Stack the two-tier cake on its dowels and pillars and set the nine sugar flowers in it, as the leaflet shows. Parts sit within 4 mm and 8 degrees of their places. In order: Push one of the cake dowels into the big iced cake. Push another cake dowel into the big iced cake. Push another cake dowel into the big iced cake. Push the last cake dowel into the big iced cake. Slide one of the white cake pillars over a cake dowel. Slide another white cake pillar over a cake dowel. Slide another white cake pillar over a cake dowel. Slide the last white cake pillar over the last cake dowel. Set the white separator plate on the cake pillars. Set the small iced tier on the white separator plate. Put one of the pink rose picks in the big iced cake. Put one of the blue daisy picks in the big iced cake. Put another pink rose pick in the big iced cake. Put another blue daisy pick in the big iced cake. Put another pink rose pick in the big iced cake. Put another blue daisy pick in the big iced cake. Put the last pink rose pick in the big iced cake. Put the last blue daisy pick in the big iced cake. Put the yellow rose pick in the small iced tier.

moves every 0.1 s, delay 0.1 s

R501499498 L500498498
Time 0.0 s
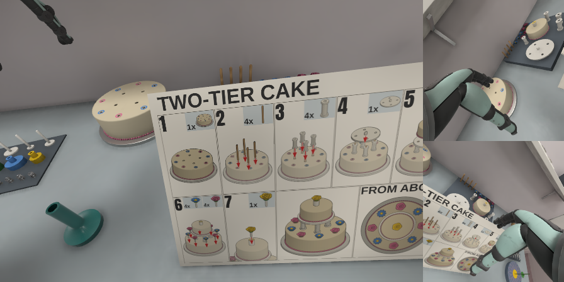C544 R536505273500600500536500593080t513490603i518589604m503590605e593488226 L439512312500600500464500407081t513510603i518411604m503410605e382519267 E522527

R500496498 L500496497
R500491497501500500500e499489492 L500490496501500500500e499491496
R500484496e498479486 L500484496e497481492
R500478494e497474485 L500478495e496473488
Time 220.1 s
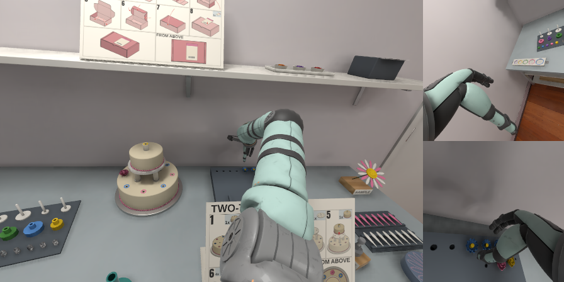C529 R558623432500600500554500584047t513510605i520569606m505569605e550542347 L379527178500600500591500459081t513510603i518411604m503410605e450508119 E434527

R501520499
hold
R500500498
hold
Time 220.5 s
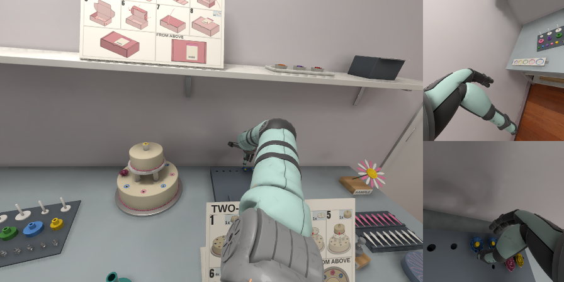C529 R559630433500600500556500583047t513510605i520569606m505569605e549549349 L379527178500600500591500459081t513510603i518411604m503410605e450508119 E434527

hold
hold
hold
R499497499
hold
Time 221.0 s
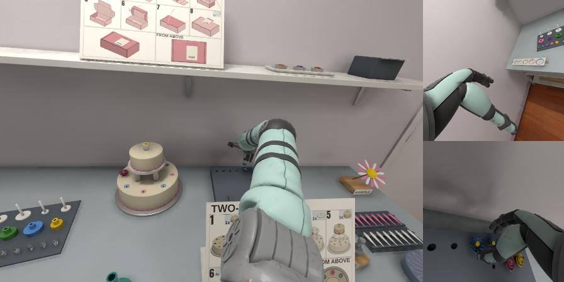C529 R559630433500600500556500583047t513510605i520569606m505569605e549549349 L379527178500600500591500459081t513510603i518411604m503410605e450508119 E434527

hold
hold
R501505499
R501512499500500499500
R501516500
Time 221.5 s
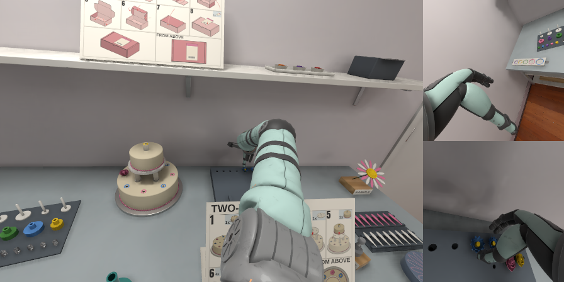C529 R558632433500600500556500583047t513510605i520569606m505569605e548551350 L379527178500600500591500459081t513510603i518411604m503410605e450508119 E434527

R500518499
R501515499
R501509499
R500503498
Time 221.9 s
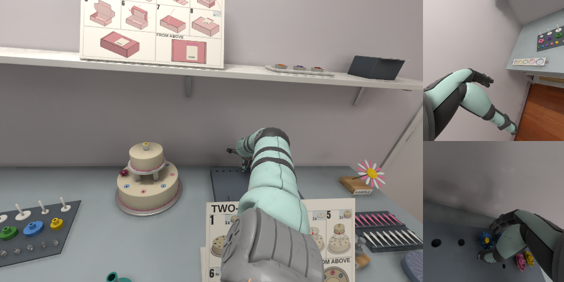C529 R558640433500600500556500583047t513510605i520569606m505569605e547558350 L379527178500600500591500459081t513510603i518411604m503410605e450508119 E434527

hold
R501498499
hold
hold
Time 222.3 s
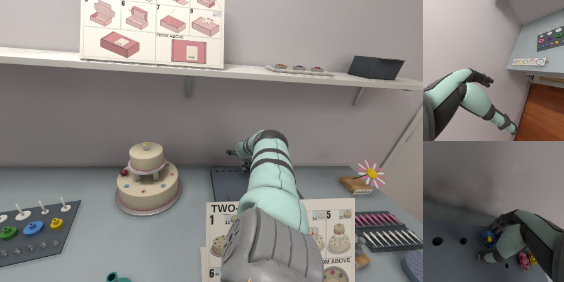C529 R558641433500600500556500583047t513510605i520569606m505569605e547558350 L379527178500600500591500459081t513510603i518411604m503410605e450508119 E434527

Rt500504500i500497500m500497500
Rt500506500i500495500m500495500
Rm500495500
Rt500505500i500495500m500495500
Rt500505500i500494500m500495500
